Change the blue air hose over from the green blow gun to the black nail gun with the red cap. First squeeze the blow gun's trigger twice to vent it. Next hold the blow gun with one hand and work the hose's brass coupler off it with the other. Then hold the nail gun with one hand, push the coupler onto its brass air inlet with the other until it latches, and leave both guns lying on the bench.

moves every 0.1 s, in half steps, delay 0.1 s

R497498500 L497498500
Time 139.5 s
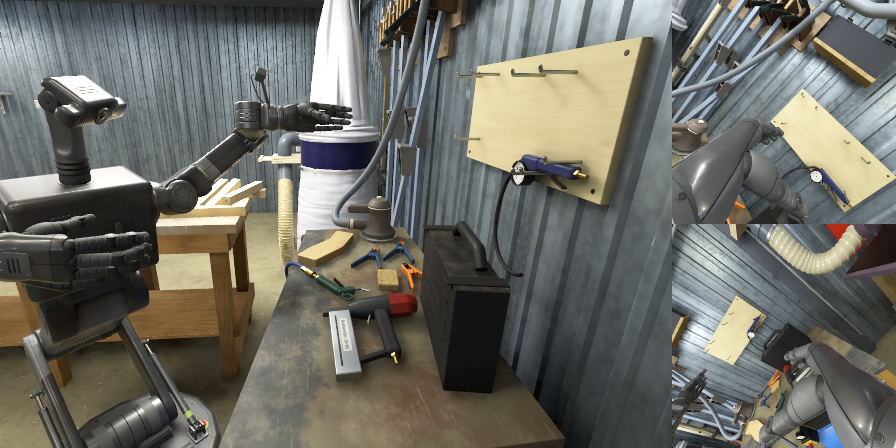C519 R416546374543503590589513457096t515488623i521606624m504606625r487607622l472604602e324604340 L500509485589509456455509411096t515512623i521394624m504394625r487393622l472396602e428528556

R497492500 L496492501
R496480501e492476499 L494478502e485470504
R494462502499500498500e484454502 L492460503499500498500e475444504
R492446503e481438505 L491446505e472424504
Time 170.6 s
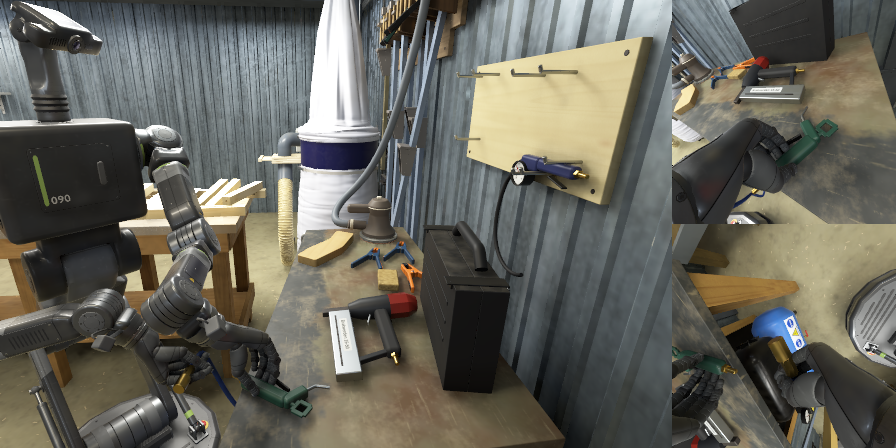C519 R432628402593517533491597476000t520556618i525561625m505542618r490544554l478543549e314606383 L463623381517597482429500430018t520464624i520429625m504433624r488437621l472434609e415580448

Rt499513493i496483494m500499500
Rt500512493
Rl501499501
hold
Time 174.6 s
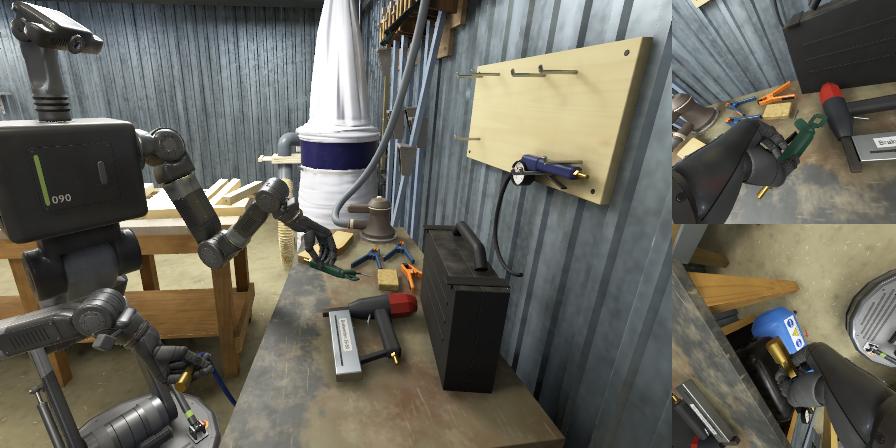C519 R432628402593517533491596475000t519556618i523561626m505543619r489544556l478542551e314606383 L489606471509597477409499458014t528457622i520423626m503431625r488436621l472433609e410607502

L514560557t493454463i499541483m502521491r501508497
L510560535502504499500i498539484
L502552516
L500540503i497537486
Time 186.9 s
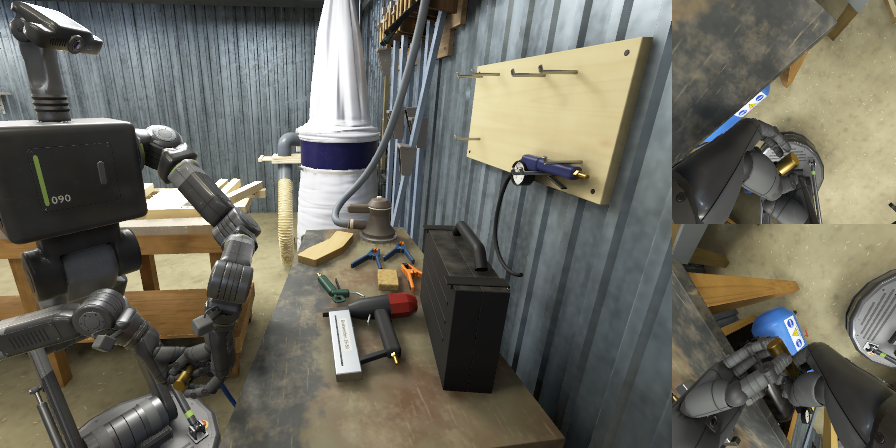C519 R432628402593517533491597476000t515559617i522554624m505541617r489544556l478542551e314606383 L426627388419558501442419512031t515476624i523430626m506430625r490460566l478461560e434581468

Rt507525481i497480490m499493497
Rt506526480m499492496
Ri495482491
hold
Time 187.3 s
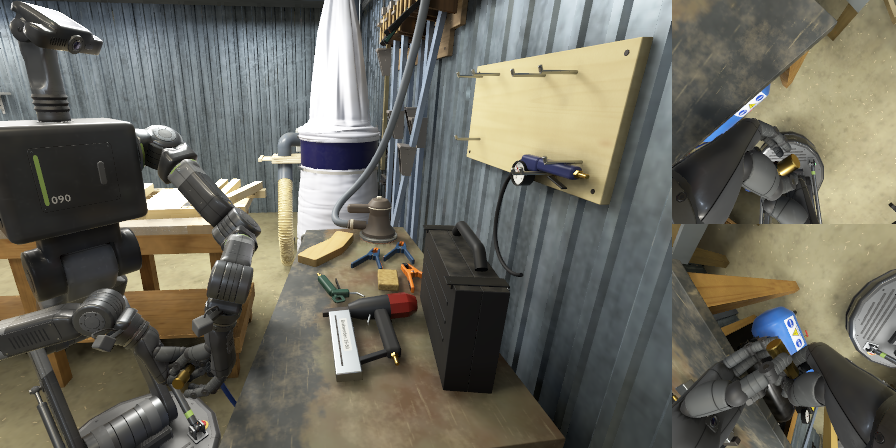C519 R432628402593517533491597476000t516559617i524552623m505541617r489544556l478542551e314606383 L426627388419558501442419512032t515476624i523430626m506430625r490460566l478461560e434581468

hold
hold
hold
hold
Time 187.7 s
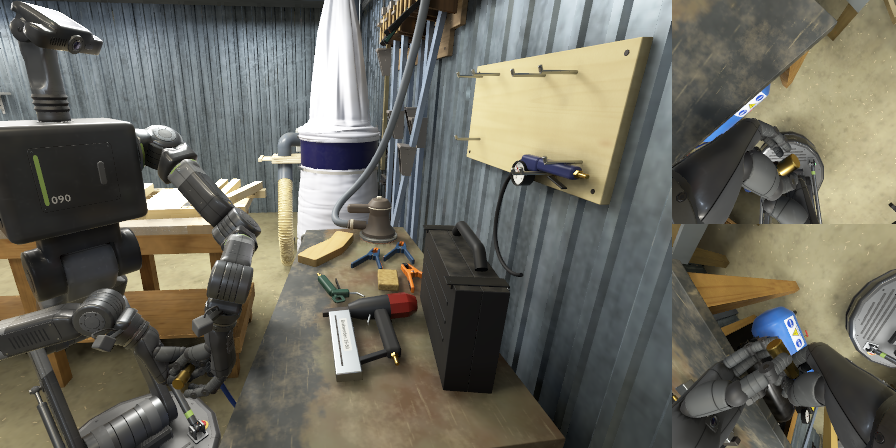C519 R432628402593517533491597476000t516559617i523552623m505541617r489544556l478542551e314606383 L426627388419558501442419512032t515476624i523430626m506430625r490460566l478461560e434581468

Rt506526479m499492495
hold
Ri495481490
Rt507527478m499491495
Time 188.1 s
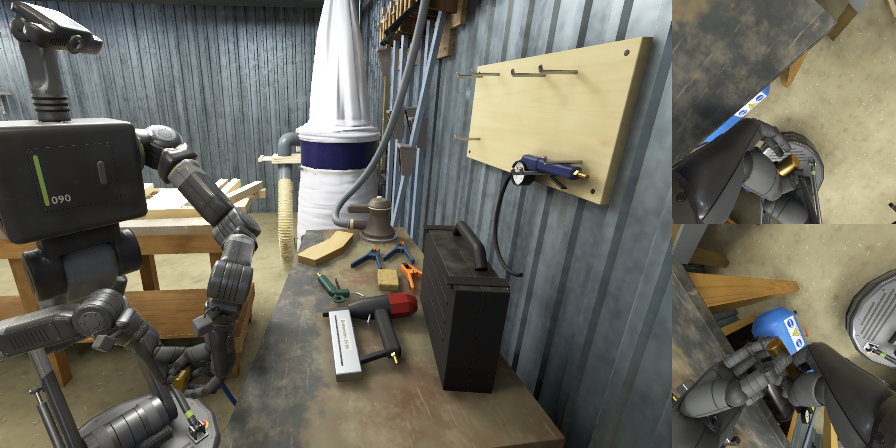C519 R432628402593517533491597476000t515559616i523552623m505541617r489544556l478542551e314606383 L426627388419558501442419512032t515476624i523430626m506430625r490460566l478461560e434581468

Rt507528477 Lt500499500i500501500m500501500
Ri495481490m499490494 Lt500495500i500506500m500505500
hold
Lt500498500i500506500m500505500
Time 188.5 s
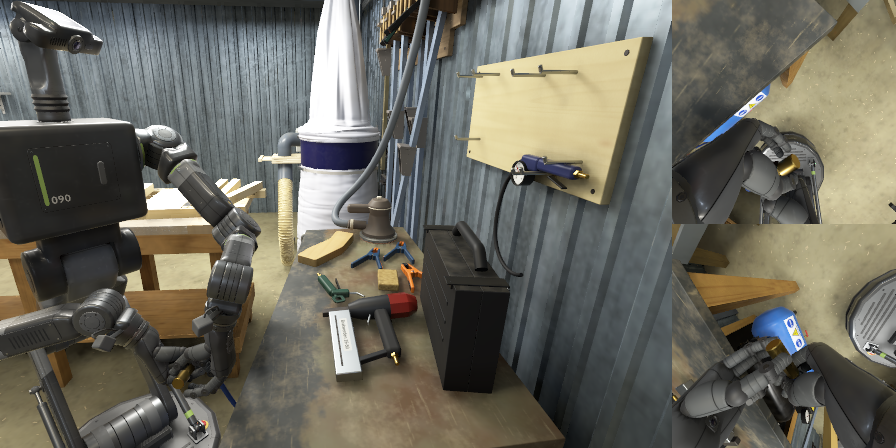C519 R432628402593517533491597476000t516560616i524552623m505541617r489544556l478542551e314606383 L426627388419558501442419512029t515475625i523431626m506431625r490460566l478461560e434581468

Rt508531471i495478487m499488492 Lt500501500i500506500m500505500
Rt509532470i495477487 Li500506500m500505500
Li500506500m500505500
Rm499488492 Li500507500m500505500
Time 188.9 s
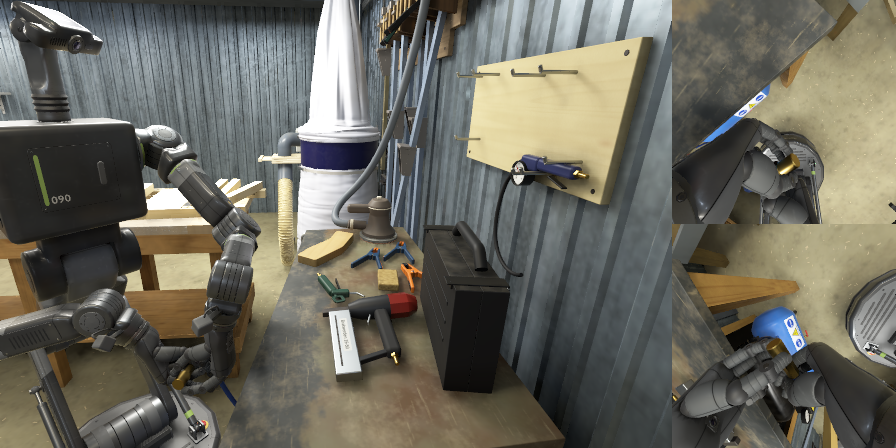C519 R432628402593517533491597476000t515560616i523551622m505541617r489544556l478542551e314606383 L426627388419558501442419512021t515475625i524439626m506438626r490460566l478461560e434581468

Lt501489498i499504498m500503498r500500499l501500499
Lt502475493i498509496m500508496r500500497l501500497
Lt504464486i497514493m499513493
Lt504464485i497517492m499515492r500500497l501500497
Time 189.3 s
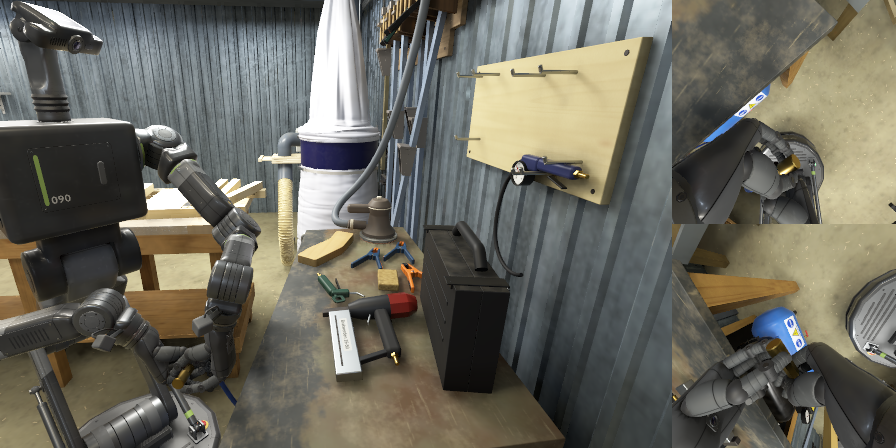C519 R432628402593517533491596475000t516561616i523551622m505541617r489544556l478542551e314606383 L426627388419558501442419512018t515474625i523441626m506440625r490460565l479461559e434581468

Lt504465485i497519492m499517491r500500497l501500497
hold
Lr500500497l500500498
L500498500r500500497l500500498
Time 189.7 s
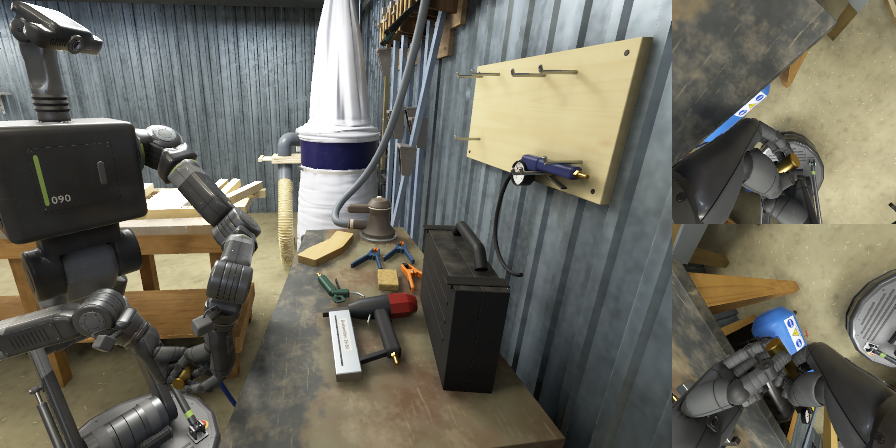C519 R432628402593517533491596475000t516561615i523551622m505541617r489544556l478542551e314606383 L426627388419558501442419512016t516472624i525442625m508440625r491460561l480461555e434581468

hold
Lt503465485r499499497l500499498
Lm497516492l501501501
hold
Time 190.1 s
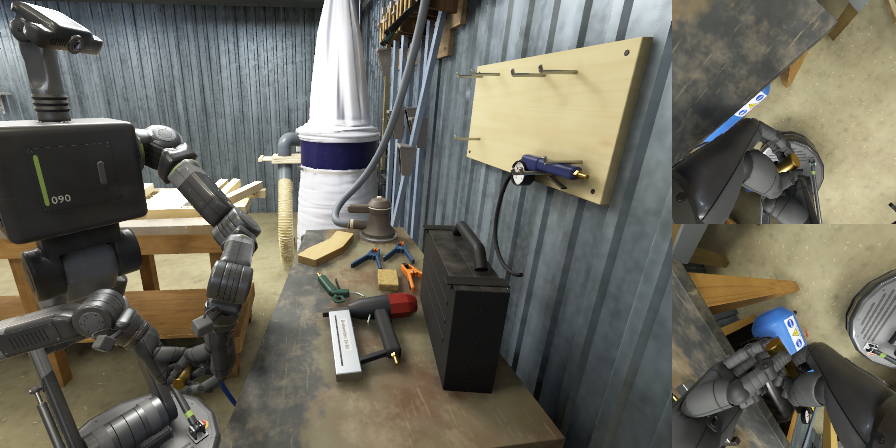C519 R432628402593517533491596475000t516561615i523551622m505541617r489544556l478542551e314606383 L426627388419558501442419512016t516472624i525442625m508440625r490460558l479460553e434581468

hold
hold
Lm500517492
hold
hold
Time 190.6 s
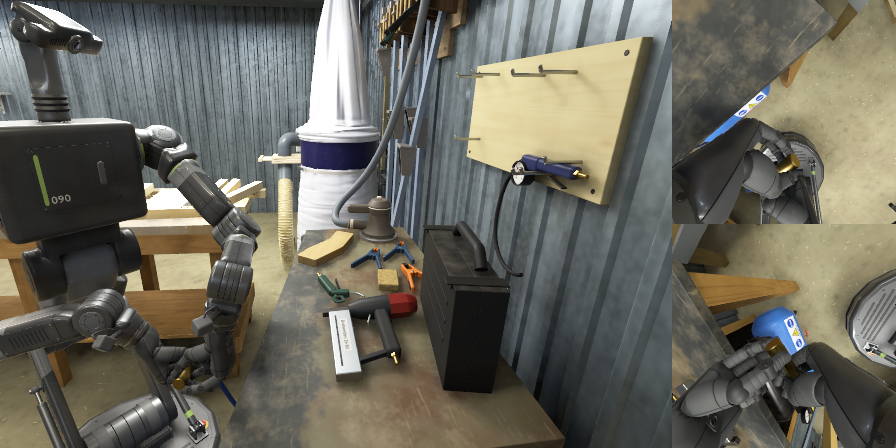C519 R432628402593517533491597476000t516561615i523551622m505541617r489544556l478542551e314606383 L426627388419558501442419512016t515472624i525442625m507440625r490459557l479462554e434581468

hold
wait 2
Rt508531471
Rt506522482i496485492m500495497r500499501l500499501
Rt502496500i499500499m501511504r500499504l501498503
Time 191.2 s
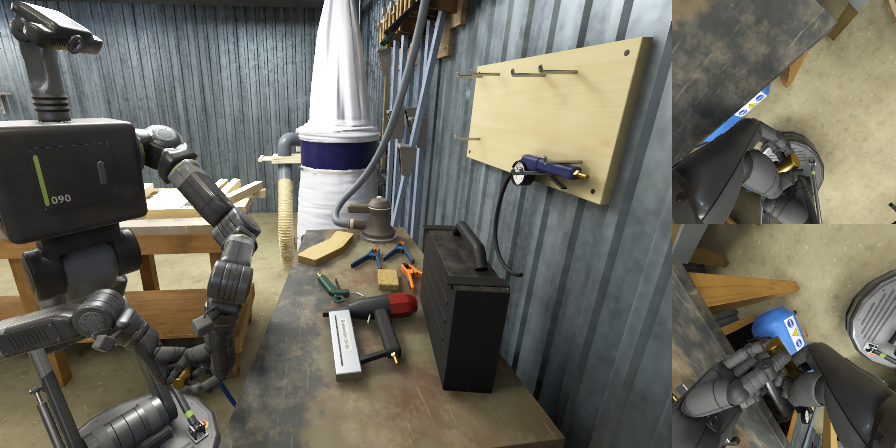C519 R432628402593517533491596475000t516561615i523551622m505541617r489544556l478542551e314606383 L426627388419558501442419512016t516472624i525442625m508441625r490459557l479462554e434581468

Rt500469508i501514503m501526508r500498506l501498507
Rt499463509i502518503m501528509r500498508l501498507
Rt499463510i502519503m502531510
Rt498473507i498515502m501525508r501499503
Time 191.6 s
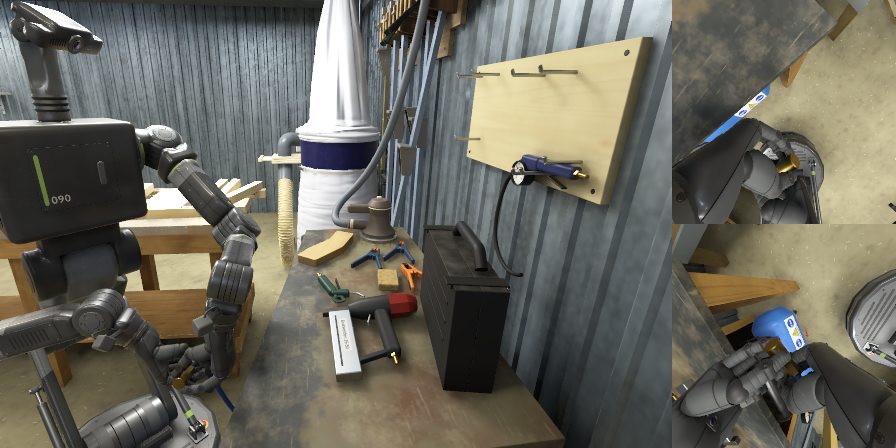C519 R432627402593517533491597476008t516539622i525564625m506560623r490541563l479539558e314606383 L426627388419559501442419512016t514472624i525442625m508439626r490459557l479462554e434581468

Ri498503500m500505501r500500502l500500501
Rt500499500i499498500m500497500
Rm500496499r500500501
Ri500498500
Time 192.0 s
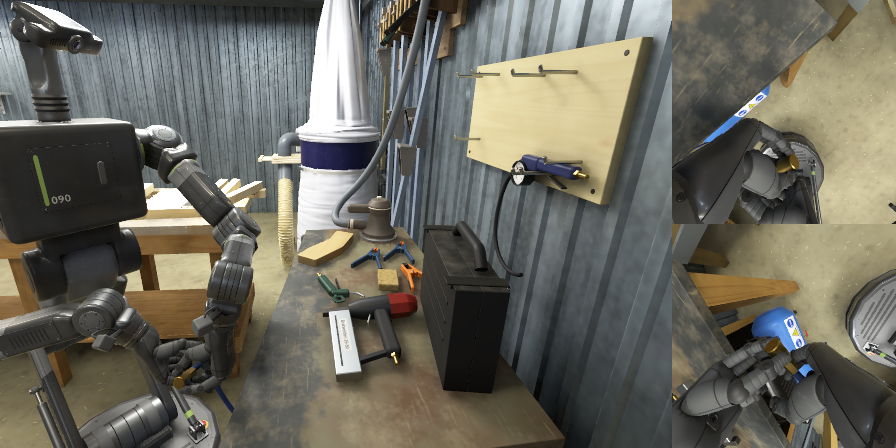C519 R432627402593517533491597476032t515524624i524571625m506571626r490541566l478539559e314606383 L426627388419558501442419512016t513472624i525443625m509439626r490459557l479462554e434581468

hold
hold
hold
hold
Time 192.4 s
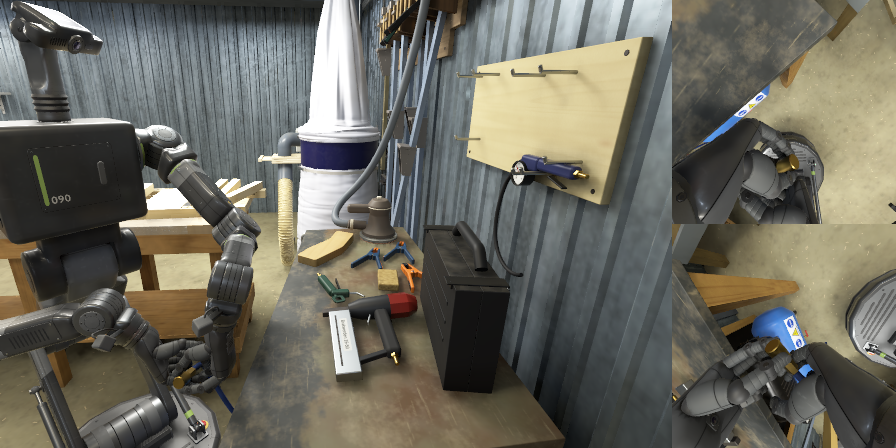C519 R432627402593517533491596476031t515524624i524570625m506570625r490540566l478539559e314606383 L426627388419558501442419512016t513472624i525443625m509439626r490459557l479462554e434581468

hold
R493500498497500500500 L500498500500492500500
R488502494494498499500 L503498500500484500500
R484506492493498498500 L503498500500476500500
R481506492493498498500 L503500500500474500500
R479508489493498498500 L504500499500470500500
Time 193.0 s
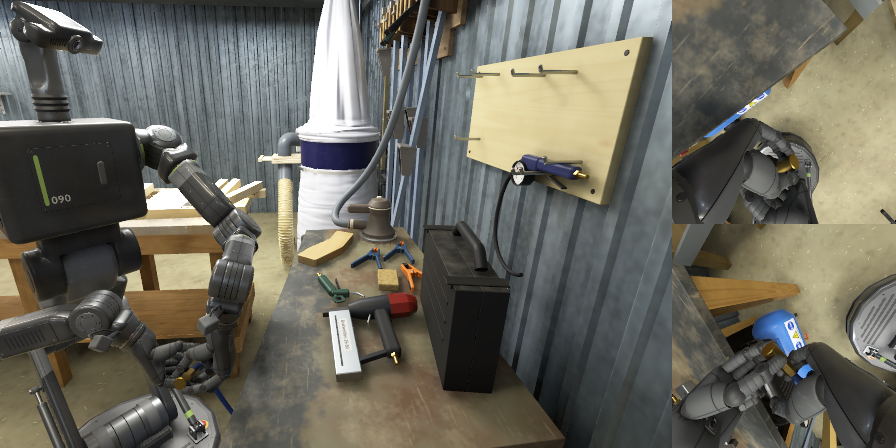C519 R430628401593518533491596473031t515524624i524570625m506570625r490540566l478539559e312606382 L427627387419558493441419507016t513471624i525443625m509439626r490459557l479462554e434582470

R477506487492498496500 L506500501500468500500
R478506484492498496500 L504500499501464502500
R475506481491498495500 L504500499501462502500
R477504477491496495500 L503500498501462502500
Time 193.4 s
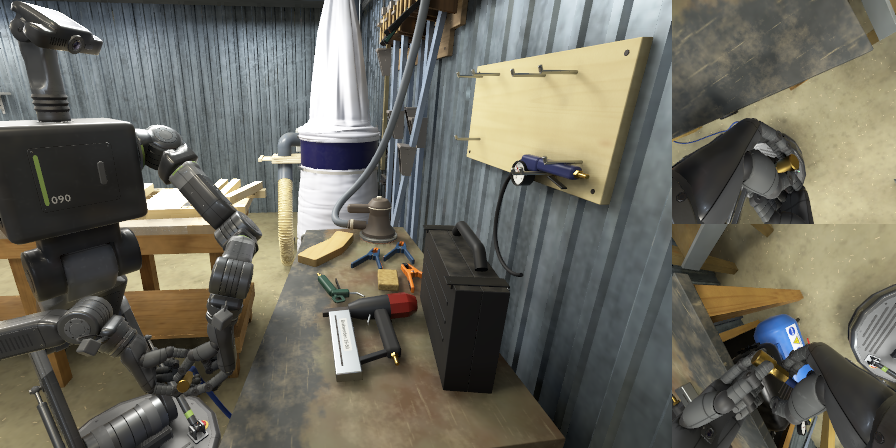C519 R426630398593518533494594468031t515524624i524570625m506570625r490540566l478539559e307605381 L428628386422558476441419494015t512471624i525443625m509439626r490459557l479462554e434585474

R479504476491496495500 L504500499502462499500
R485502474492498493500 L506500498502460499500
R488504474492498493500 L506500498500460500500
R495502474492498493500 L503502498500462500500e494512515
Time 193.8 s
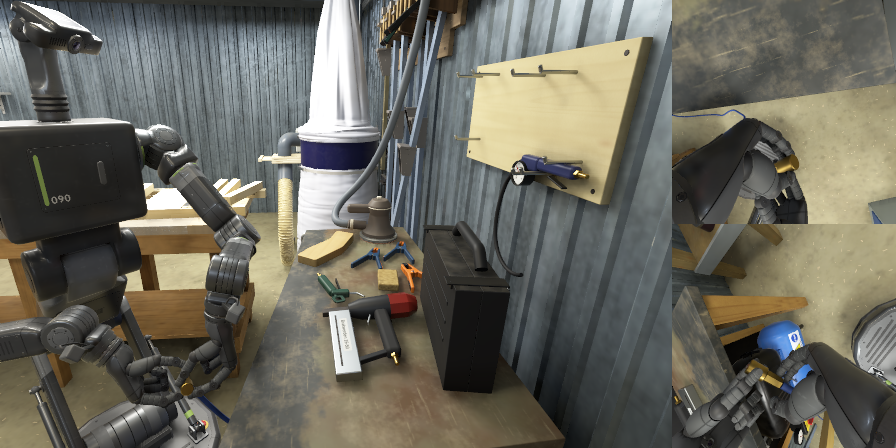C519 R422631393593516534498592462031t515524624i524570625m506570625r490540566l478539559e301604378 L430628385432559456445419478015t512471624i525443625m509439626r490459557l479462554e432589478

R499500476494498492500 L503502498500462500500
R504498476495498491500 L503500498501464502500
R507500479495498491500 L503500498501464502500
R511498481494498492500 L500500497500468500500
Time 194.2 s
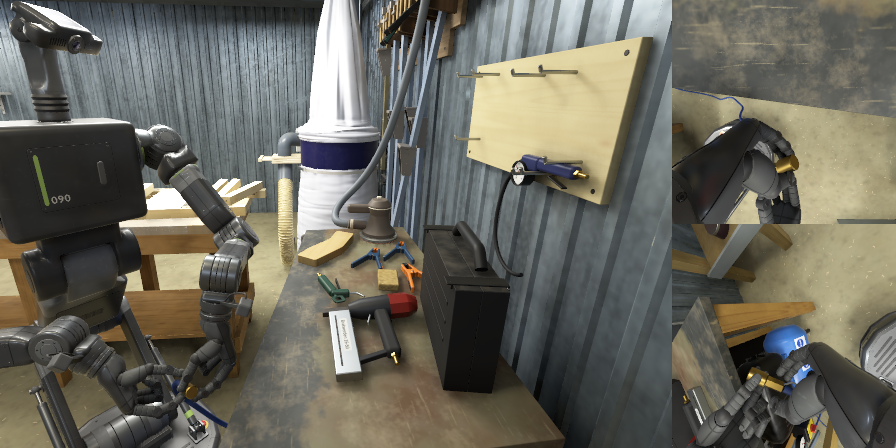C519 R422632388593513535504591458031t515524624i524570625m506570625r490540566l478539559e299602376 L431629384446558440453419464015t511471624i525443625m509439626r490459557l479462554e430591480

R511498481495498494500 L500500497500470500500
R511498484498498494500 L502498499500476500500
R509498488498498494500 L502500499501478502500
hold
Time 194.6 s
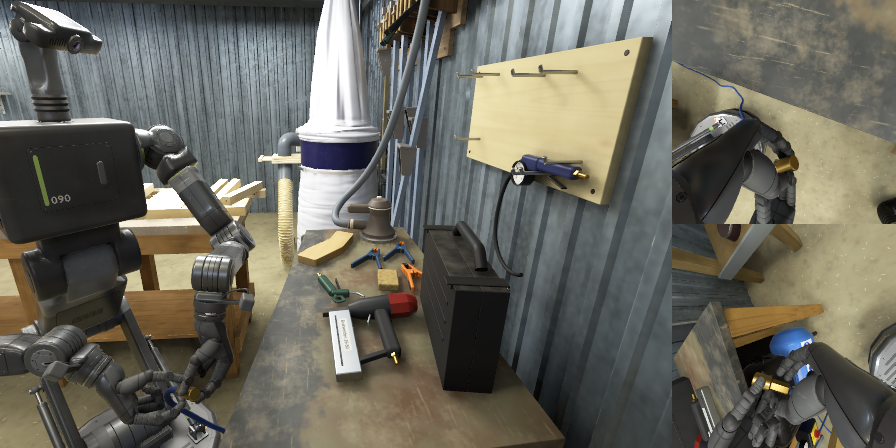C519 R424631384593509536509589455031t515524624i524570625m506570625r490540566l478539559e300601374 L432629382459559430461419455015t511471624i525443625m509438626r490459557l479462554e427594481

R502498499
hold
hold
hold
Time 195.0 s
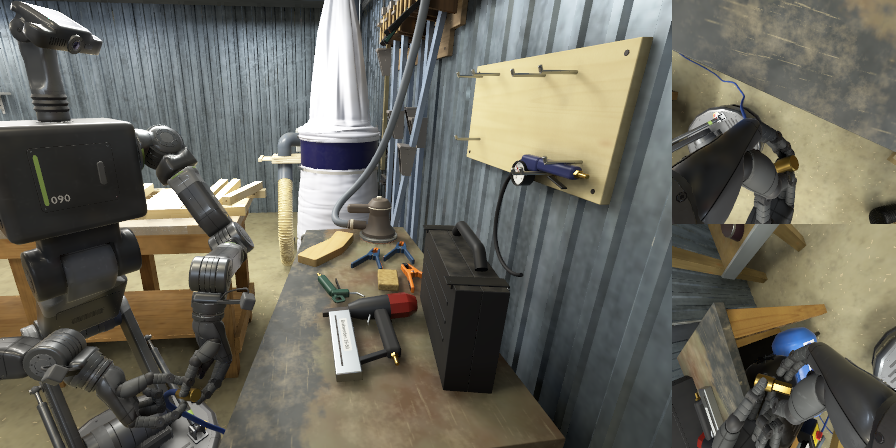C519 R425631383593508537510589455031t515524624i524570625m506570625r490540566l478539559e300601374 L432630382463559428464419453015t511471624i525444625m509438626r490459557l479462554e427594481

hold
hold
hold
R499498506492506499500t500502500i500498500m500498500e498518530
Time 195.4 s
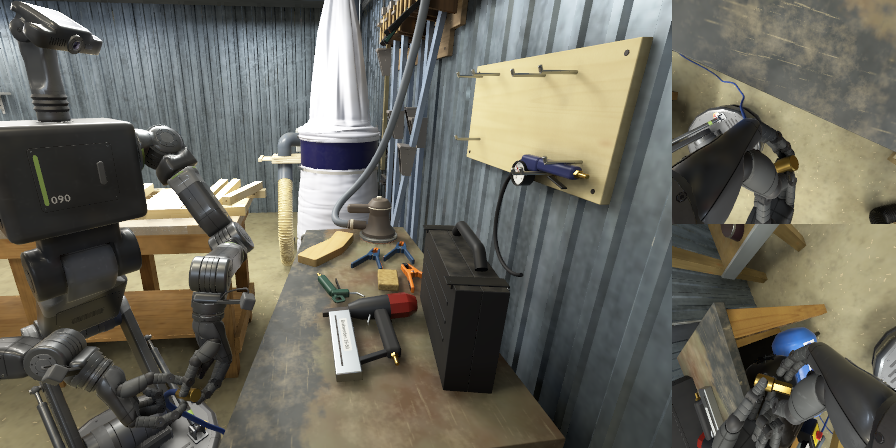C519 R425631383593508537510589455031t515524624i524570625m506570625r490540566l478539559e300601374 L432630382463559428464419453015t511471624i525444625m509438626r490459557l479462554e427594481

R503494510483510498500t500506499i500497499m500497499e499552600
R508488514482510496500t502523493i499489497m499489496r500500498l501501498e511576684
R501496504486510498500t500504499i500498499m500498499r500500499l501500500e531568732
R496502501490508500500t500500501i500498500m500500501r500500499l500500499e550538730 L500498503
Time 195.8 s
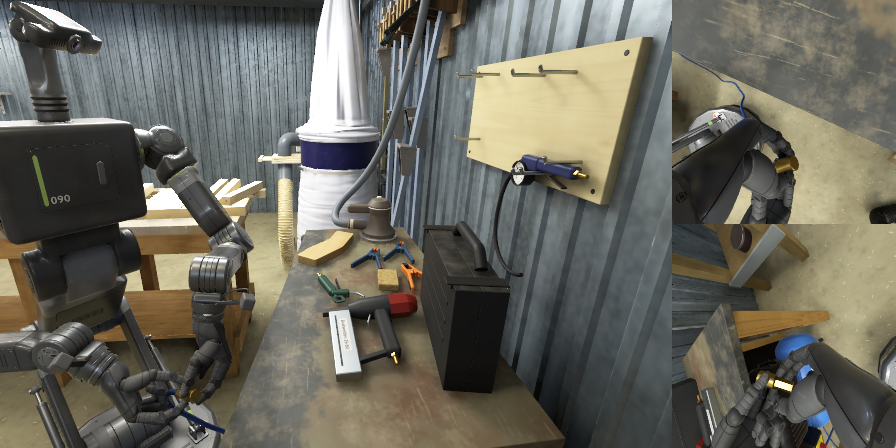C519 R426631385594510532509584447019t516532623i524567625m506566624r490540566l479539559e301610391 L432629382463559428464419453015t511471624i525444625m509439626r490459557l479462554e427594481

R492508499493506501500t500497501i500498500m500500501r500500498l500500499e553508676
R493506501t500494502i500501501m500502501r500500501l500500501e537494603
Re520494548
R499500498500502500500t499495501
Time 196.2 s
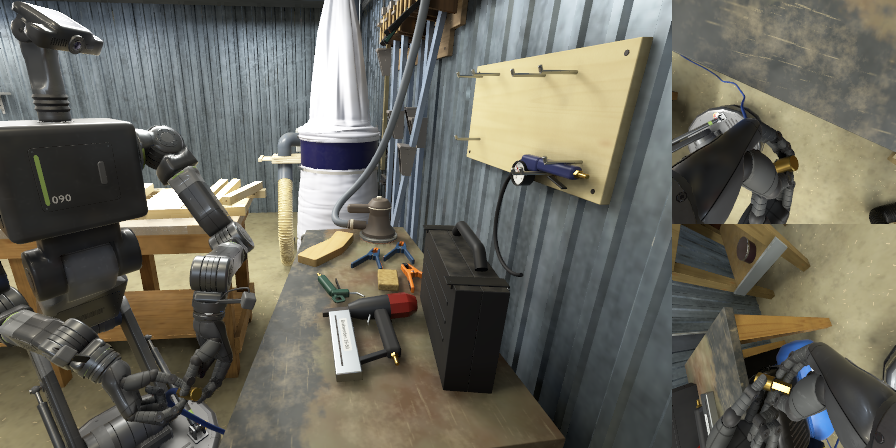C519 R425632385595511528507582443019t516532623i523565625m506565625r490540564l479539558e309614426 L433629383463559428464419453015t510471624i525444625m509438626r490459557l479462554e427594481

R500498500
hold
R500498500
hold
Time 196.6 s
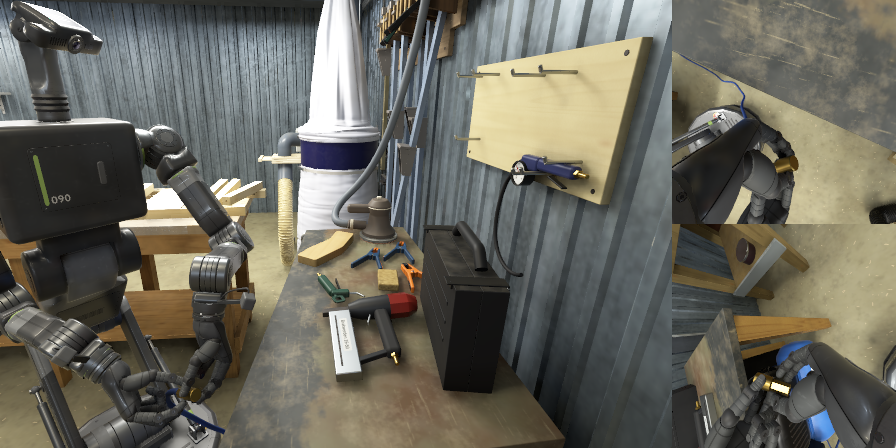C519 R424632384596511527507582443025t515527624i523567625m506567625r490540566l479539560e310613428 L432630382463559428464419453015t510471624i525444625m509438626r490459557l479462554e427594481

hold
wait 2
Rt500505500i500496500m500497500
Rt500506500i500495500m500496500
Ri500495500m500496500
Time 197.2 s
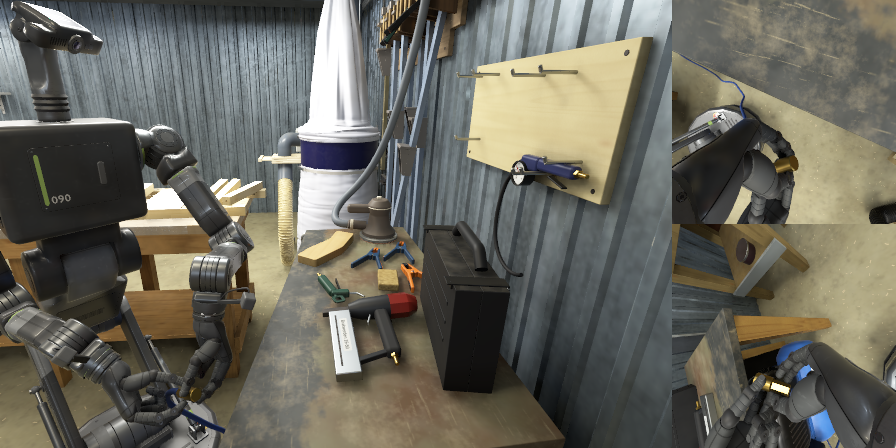C519 R425632384596511527507582443021t515529624i524565625m506566625r490540566l479539560e310613428 L432630382463559428464419453015t510471624i525444625m509438626r490459557l479462554e427594481

Rt500505500i500495500m500496500
Rt500499500i500495500m500496500
Rt500499500i500499500m500496500
Rt501506498i500497499m500499499
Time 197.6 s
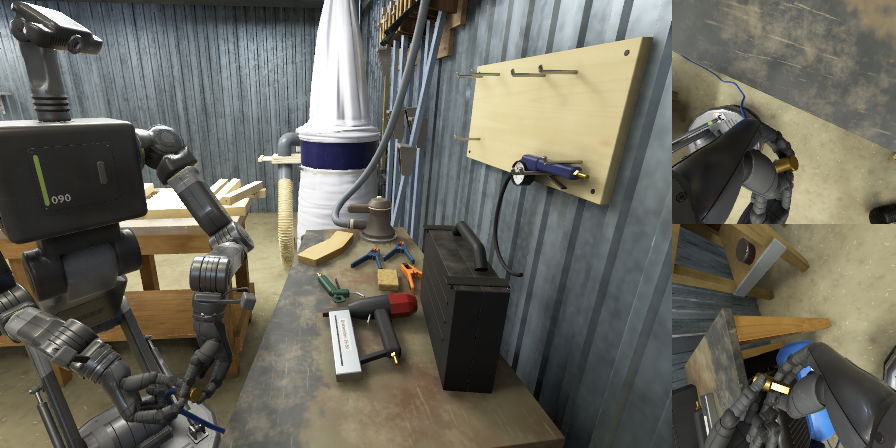C519 R425632384596511527507582443015t515531625i524560626m506561625r490540566l479539560e310613428 L433630382463559428464419453015t510471624i525444625m509438626r490459557l479462554e427594481

Rt503532487i498486494m499489494r500500498l500501498
Rt507550470i495475488m499479487r500500497l501500497
Rt510555459i494470483m499472483l501500497
Rm499472482r500500497l501500497
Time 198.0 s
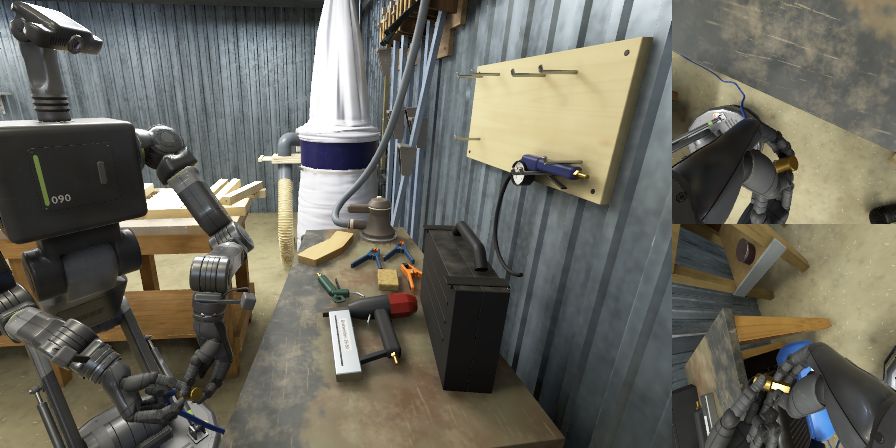C519 R425632384596511527507582443009t515535624i525558625m505561625r490540564l479539557e310613428 L433630382463559428464419453015t510471624i525444625m509438626r490459557l479462554e427594481

Ri493470483m499471482r500500497
Rm499470481r500500497l500500498
Rt510552461r500500497l500500498
hold
Rt510550465i494472485m499473483r500500498l500500498
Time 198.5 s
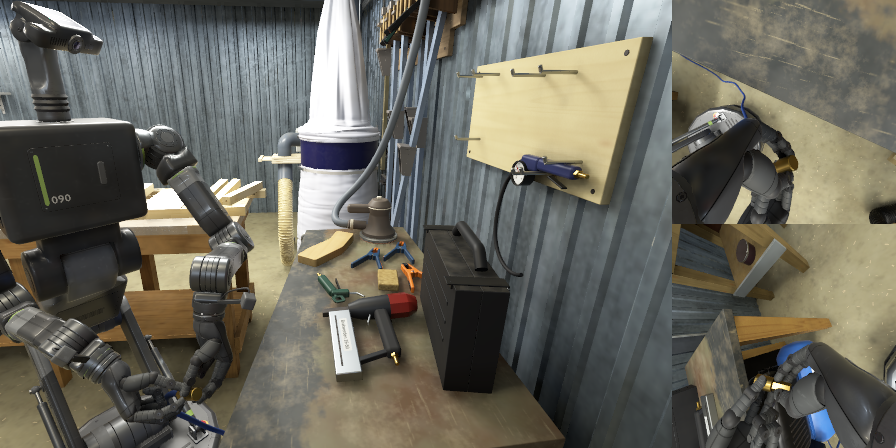C519 R425632384596511527507582443008t514536623i524559625m506561625r490540559l479539553e310613428 L433630382463559428464419453015t510471624i525444625m509438626r490459557l479462554e427594481

Rt504525489i497487495m500487494r500500499l501500500
Rt500499500i500501500m501500500r500500501l500500501
Rm500501500
Rt500499500i500502500m500502500
Rt500500499i500502500m499502500
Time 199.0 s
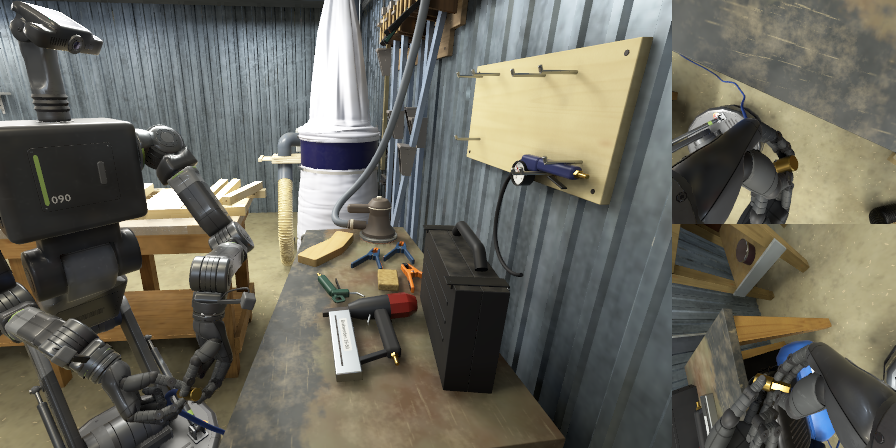C519 R425632384596511527507582443013t515533624i524560625m506562625r491540559l479539554e310613428 L433630382463559428464419453015t510471624i525444625m509438626r490459557l479462554e427594481

Rt500498499i500504500m500504500
Rt500495500i500505500m500504500r500500502l500500502
Rt500494501m500502500r500500504
Rt500497501i499501500m500499500
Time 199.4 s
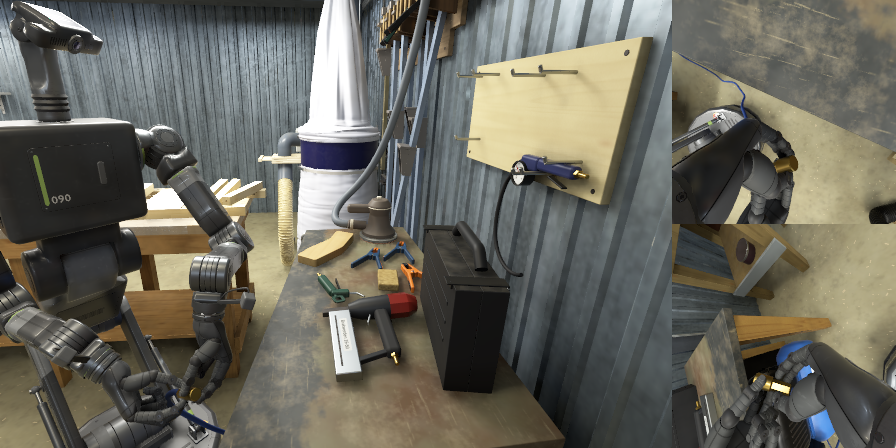C519 R425632384596511527507582443020t515531623i524564625m506566625r491540560l479539554e310613428 L432629382463559428464419453015t509471624i525444625m509438626r490459557l479462554e427594481

Rr499501503l500500502
Rt500501500r500500502
Rr500500502l500500502
R498500501
R500500503l501500502
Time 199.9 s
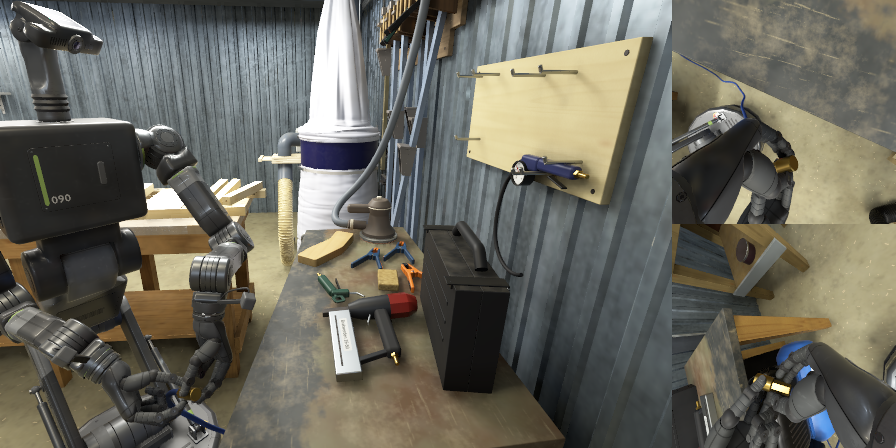C519 R425632384596511527507582443023t515528624i523565625m506565625r490540565l478539558e310613428 L432629382463559428464419453015t509471624i525444625m509438626r490459557l479462554e427594481

R501500504
hold
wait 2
Rt500503500i500497500m500496500
Rt500504500i500496500m500495500
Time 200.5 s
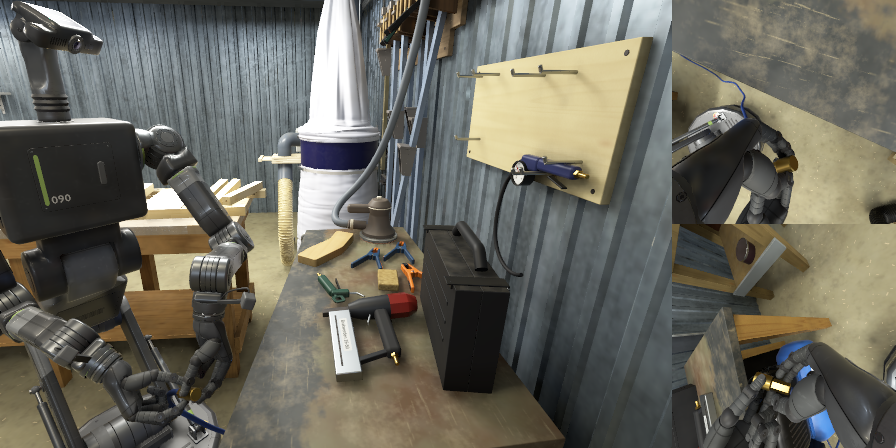C519 R425632385596511527507582443022t515528624i523565625m506565625r490540566l479539559e310613428 L432630382463559428464419453015t509471624i525444625m509438626r490459557l479462554e427594481

Rt500504500i500495500m500495500
Rt500504500i500495500m500495500
Rt500501500i500497500m500500499
Rt502516495i499493497m500492496l500500499
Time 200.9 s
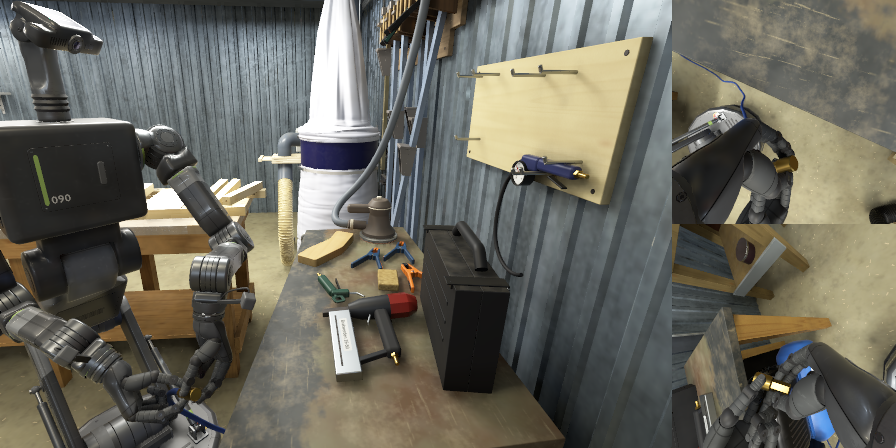C519 R425632385596511527507582443015t515531624i524561626m506561626r490540566l479539559e310613428 L432629382463559428464419453015t509471624i525444625m509438626r490459557l479462554e427594481

R500498500t505538480i497482491m499481489r500500497l500500498
Rt509553462i495472484m498472482l500500497
Rt510552461i495471485m499471482r500500497
Ri495470484m500471481r500500497l501501498
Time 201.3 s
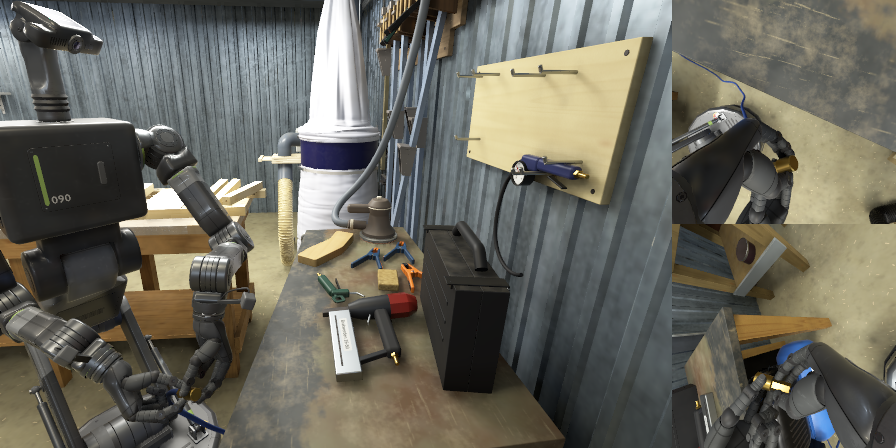C519 R425632385596511527507582443010t515535623i524560625m504560625r490540563l479539557e310613428 L432630382463559428464419453015t510471624i525444625m509438626r490459557l479462554e427594481

Rr500500497l501501498
Rt509550462m498470481r500500497l500501498
Rr500500497l500500498
hold
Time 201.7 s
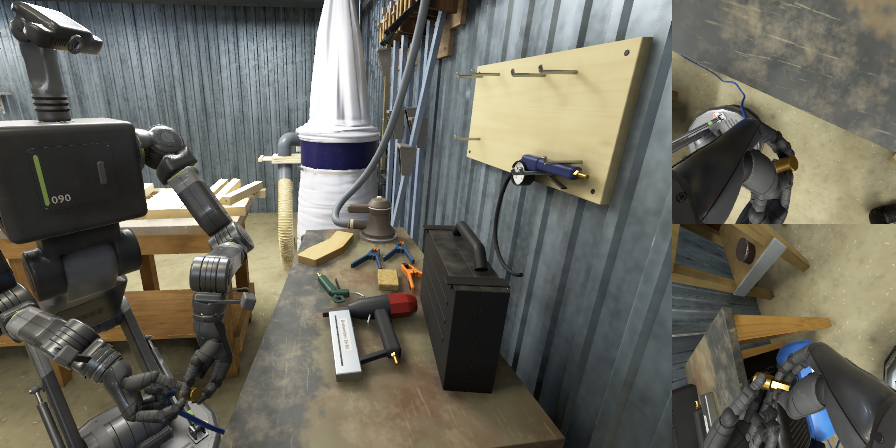C519 R425632385596511527507582443009t516536623i523560625m506560625r490540560l479540555e310613428 L433630382463559428464419453015t510471624i525444625m509438626r490459557l479462554e427594481

Rr500501498l500501498
hold
R499500498
Rr499501499l500501499
hold
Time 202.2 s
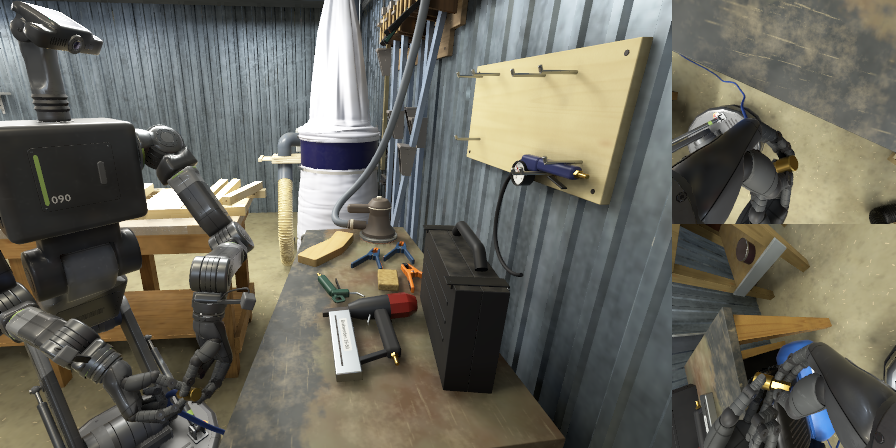C519 R425632385596511527507582443009t516536623i523560625m506560625r491541557l479541552e310613428 L432630382463559428464419453015t510471624i525444625m509438626r490459557l479462554e427594481

hold
Rm498470480r500501499l500500499 Lt506477493i497511496m498513495l500500501
Lt501494499i499503499m499503499l500500501
Lt500501500i500499500m500499500l501500500
Lt500501500i500499500l501500500
Lt500502499i500499499m500499499
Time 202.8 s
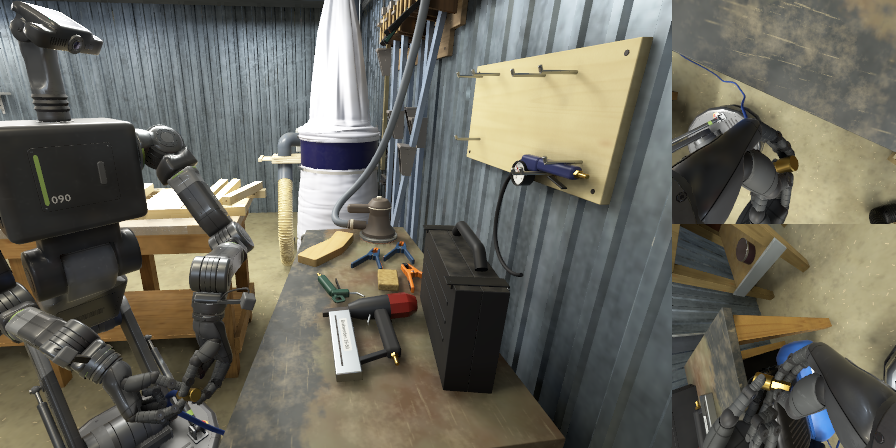C519 R425632385596511527507582443009t515536623i523560625m506560625r490542556l478542551e310613428 L432630382463559428464419453018t509472624i525442626m509436627r490459557l479462554e427594480

Li500498499m500499499
Lt502506500i500491500m499494499r500500502l500500501
Lt504508501i501485500m499490499l500500503
Lt504505501i498488500m497492499r500500504
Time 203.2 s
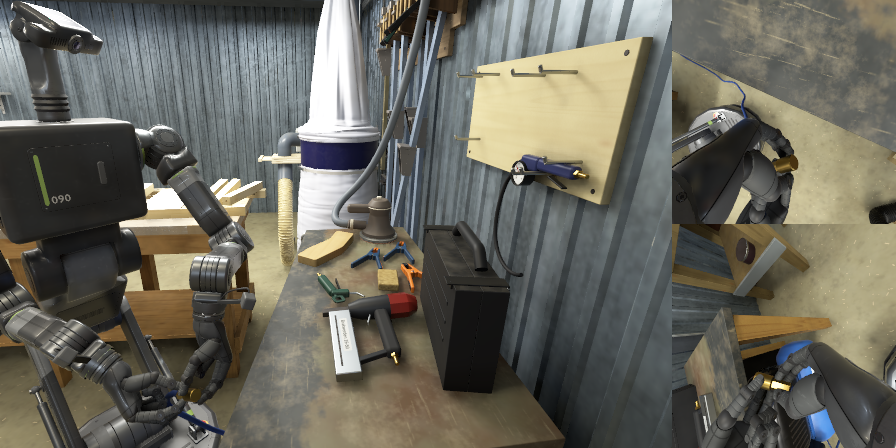C519 R425633385596511527507582443009t516536623i523560625m506560625r490542556l478542551e310613428 L432629382463558428464419453024t510475623i526438625m509433626r490459558l479462554e427594480

Lt503501500i498495500m498497499r500500504
Lt502499500m498501499r500500502l501500502
Rt508550463r500501500 Lm499502500r500500502
Lr500500502
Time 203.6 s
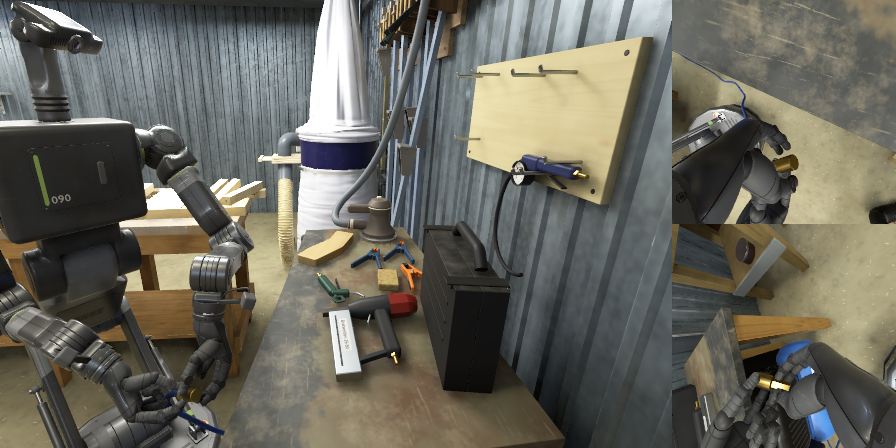C519 R425633385596511527507582443009t516536623i523560625m506560625r490542556l478542551e310613428 L432629382463559428464419453038t514479624i524427625m507426625r490459562l479462557e427594481

Lr500500502l500499501
L500496503r500500502
L505488514r500500502l500499501
L511476524
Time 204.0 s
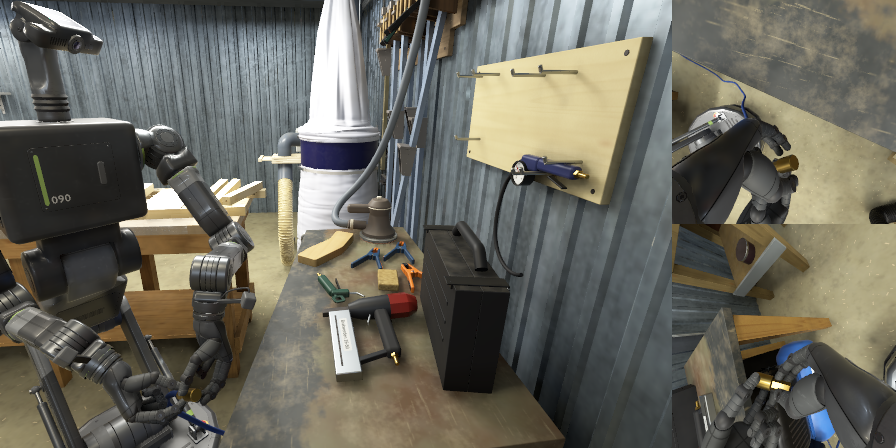C519 R425633385596511527507582443009t515536623i523560625m506560625r490543556l478542551e310613428 L433629383463559428464419453036t514479624i524428625m506428625r490459565l479461559e427594481

L517462535
R500498500 L519452538
L518444536
L517442532
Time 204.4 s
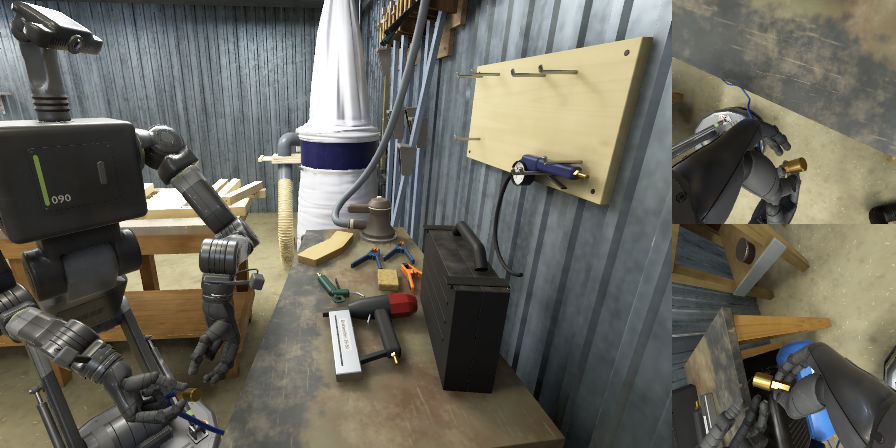C519 R425633385596511527507582443009t515536623i523560625m506560625r490543556l478542551e310613428 L436621390463559428464419453036t514479624i524428625m506428625r490459566l479461559e429593485

L514448527
L510458523
L505476514
hold
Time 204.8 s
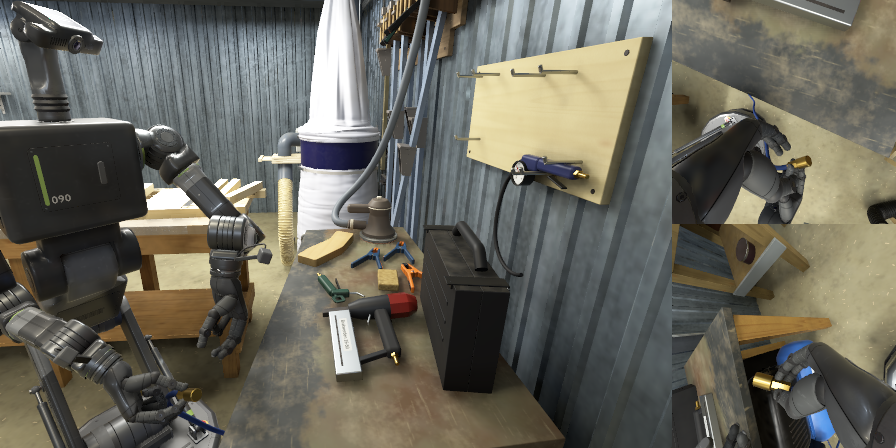C519 R425633385596511527507582443009t515536623i523560625m506560625r490543556l478542551e310613428 L439612395463559428464419453036t514479624i524428625m506428625r490459566l479461559e433591489

L499498498
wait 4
L499500498
hold
hold
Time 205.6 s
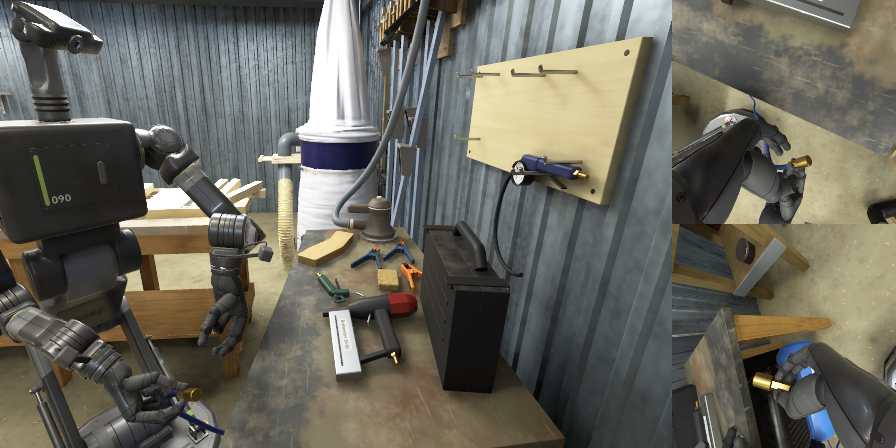C519 R425633385596511527507582443009t515536623i523560625m506560625r490543556l478542551e310613428 L439612395463558428464419453036t514479624i524428625m506428625r490459566l479461559e433591489

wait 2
Lt500505502i500493502m500497501r500501503
Lt500516502i499482502m500487502r500503516l501503508
Lt501526500i498476500m499476501r498484544l500497531
Lt501527497i497477497m498472499r497447552l496469547
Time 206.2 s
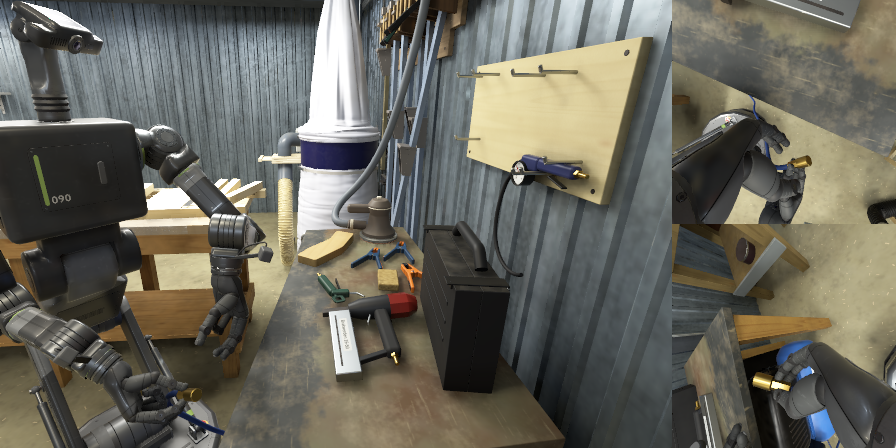C519 R425633385596511527507582443009t515536623i523560625m506560625r490543556l478542551e310613428 L439612395463559428464419453057t514489626i523415627m506419627r490463577l480463565e433591489

Li498484497m498479498r498441537l492438534
Lr500455511l491443512
Lr500477499l497466494
Lr500488498l500487494
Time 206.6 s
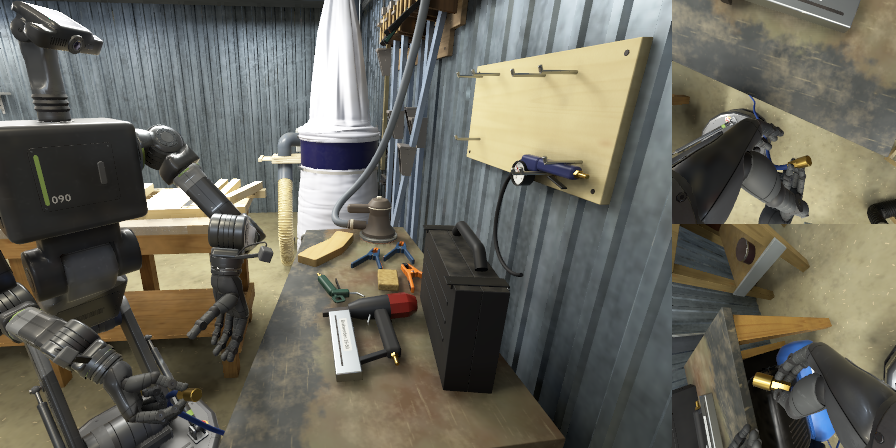C519 R425633385596511527507582443009t515536623i523560625m506560625r490543556l478542551e310613428 L439612395463558428464419453096t515512623i521394624m504394625r488402623l471404606e433591489

hold
hold
L510470503501502494500t500496501i500501500m500501500r500501500l500502501
L525446509503506488500t500488502i500506501m500507500r500507500l500507503
